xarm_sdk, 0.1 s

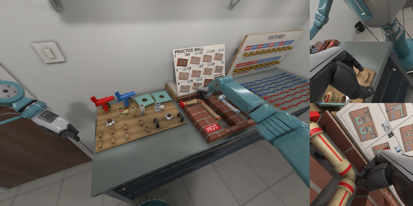R 702 -327 38, 7 -20 -98, 94 34 0, 0, tips 12 41 125, 19 48 125, 7 45 63. L 363 342 123, 0 1 -100, 20 98 1, 29, tips 15 -17 124, 15 -77 125, 6 -44 74. Base. Head 0 43. Camera 154 0 510, 73 0 -68, 0 -100 0
right.set_servo_cartesian([701.9, -326.5, 38.2, 180.0, 12.0, 110.1])
right.set_gripper_position(0)
right.move_thumb(12.0, 41.2, 124.7)
right.move_index(18.9, 47.9, 124.7)
right.move_middle(6.5, 45.0, 63.1)
left.set_servo_cartesian([363.4, 341.6, 122.9, 179.6, 0.0, 168.7])
left.set_gripper_position(254)
left.move_thumb(14.8, -16.6, 124.3)
left.move_index(15.3, -77.0, 125.4)
left.move_middle(6.0, -43.5, 74.1)
base.move(0.0, 0.0, 0.0)
head.move(-0.1, 43.0)

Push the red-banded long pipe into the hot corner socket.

right.set_servo_cartesian([700.9, -330.5, 62.2, 180.0, 12.1, 110.1])
right.set_gripper_position(2)
right.move_thumb(16.0, 53.1, 120.7)
right.move_index(18.9, 36.9, 119.7)
right.move_middle(6.5, 45.1, 63.7)
left.set_servo_cartesian([363.4, 341.3, 123.1, 179.6, 0.0, 168.7])
left.set_gripper_position(253)
left.move_thumb(14.8, -16.5, 124.3)
left.move_index(15.3, -76.4, 125.4)
left.move_middle(5.8, -43.4, 73.8)
base.move(0.1, -0.2, 0.0)
